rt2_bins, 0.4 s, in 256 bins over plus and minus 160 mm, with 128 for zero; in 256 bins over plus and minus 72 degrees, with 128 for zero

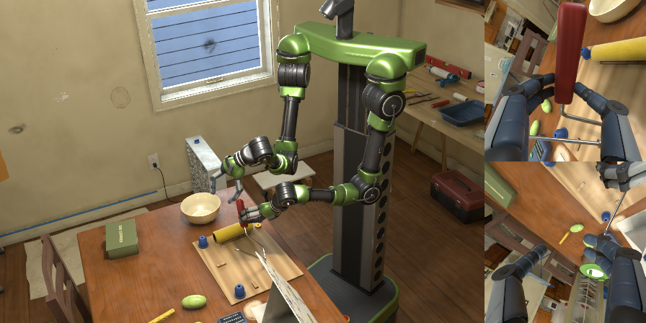R 620 -91 1133, 45 -13 -88, -43 84 -34, 56, tips 0 -37 146, 12 36 146, -12 36 146. L 527 -90 961, 59 -66 -45, -66 -8 -75, 23, tips 0 20 144, 12 -21 146, -12 -21 146. Base. Camera 1495 1147 2166, -54 -67 -51, -75 66 -8

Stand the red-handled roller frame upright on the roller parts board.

0 156 165 69 137 131 141 143 128 128 128 128 128 128 128 128 128 112 123 117 124 92 91 237 128 128 128 128 128 128 128 128 128 128 128 128
